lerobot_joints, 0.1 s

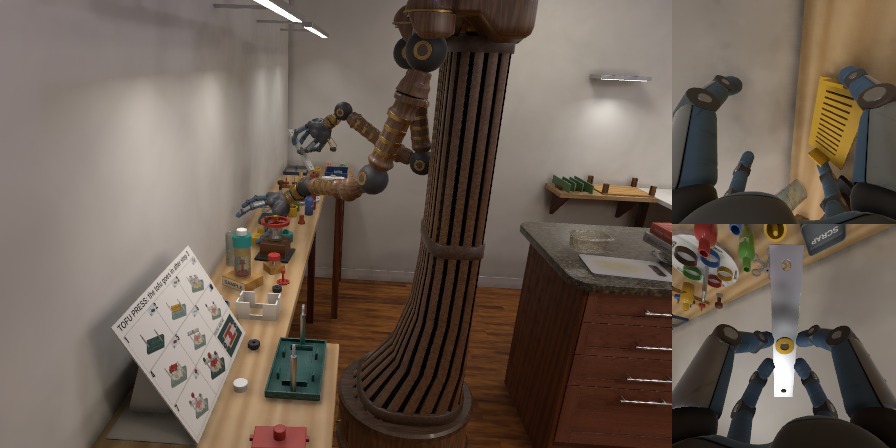R joints 8 -17 14 139 -1 -73 -34, 535 -455 1256, 69 -33 -64, 72 36 59, 44, tips 0 -32 178, 33 2 178, 2 32 177, -31 -2 177. L joints -18 15 -36 67 -45 -54 122, 701 -124 985, 82 3 -58, -38 -72 -58, 176, tips 0 106 179, 89 0 183, 0 -90 183, -105 -7 179. Torso joints 713. Base. Camera 297 1808 1659, 2 -94 -33, -100 -4 4
{"right_j1.pos": 8.5, "right_j2.pos": -17.1, "right_j3.pos": 13.5, "right_j4.pos": 139.4, "right_j5.pos": -0.6, "right_j6.pos": -72.5, "right_j7.pos": -33.8, "right_grip.pos": 23, "right_thumb_x.pos": 0.0, "right_thumb_y.pos": -31.8, "right_thumb_z.pos": 177.7, "right_index_x.pos": 33.3, "right_index_y.pos": 1.9, "right_index_z.pos": 177.8, "right_middle_x.pos": 2.5, "right_middle_y.pos": 31.9, "right_middle_z.pos": 177.3, "right_ring_x.pos": -31.1, "right_ring_y.pos": -1.8, "right_ring_z.pos": 177.1, "left_j1.pos": -17.8, "left_j2.pos": 14.9, "left_j3.pos": -35.8, "left_j4.pos": 67.0, "left_j5.pos": -45.3, "left_j6.pos": -54.0, "left_j7.pos": 121.7, "left_grip.pos": 90, "left_thumb_x.pos": 0.0, "left_thumb_y.pos": 106.4, "left_thumb_z.pos": 179.0, "left_index_x.pos": 89.4, "left_index_y.pos": 0.0, "left_index_z.pos": 183.1, "left_middle_x.pos": 0.0, "left_middle_y.pos": -89.6, "left_middle_z.pos": 183.4, "left_ring_x.pos": -105.4, "left_ring_y.pos": -6.8, "left_ring_z.pos": 179.2, "t1.pos": 712.5, "forward.pos": 0.0, "left.pos": 0.0, "turn_left.pos": 0.0}

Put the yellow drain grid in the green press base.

{"right_j1.pos": 8.5, "right_j2.pos": -17.1, "right_j3.pos": 13.5, "right_j4.pos": 139.5, "right_j5.pos": -0.6, "right_j6.pos": -72.6, "right_j7.pos": -33.7, "right_grip.pos": 15, "right_thumb_x.pos": 2.0, "right_thumb_y.pos": -18.8, "right_thumb_z.pos": 171.7, "right_index_x.pos": 15.4, "right_index_y.pos": -10.9, "right_index_z.pos": 168.8, "right_middle_x.pos": -10.3, "right_middle_y.pos": 16.9, "right_middle_z.pos": 170.2, "right_ring_x.pos": -17.0, "right_ring_y.pos": 10.1, "right_ring_z.pos": 170.1, "left_j1.pos": -17.6, "left_j2.pos": 14.6, "left_j3.pos": -35.7, "left_j4.pos": 68.1, "left_j5.pos": -45.0, "left_j6.pos": -54.5, "left_j7.pos": 120.8, "left_grip.pos": 93, "left_thumb_x.pos": 0.0, "left_thumb_y.pos": 102.6, "left_thumb_z.pos": 179.9, "left_index_x.pos": 100.2, "left_index_y.pos": 0.0, "left_index_z.pos": 180.5, "left_middle_x.pos": 0.0, "left_middle_y.pos": -100.4, "left_middle_z.pos": 180.8, "left_ring_x.pos": -100.6, "left_ring_y.pos": 2.5, "left_ring_z.pos": 180.6, "t1.pos": 712.7, "forward.pos": 0.0, "left.pos": 0.0, "turn_left.pos": 0.0}
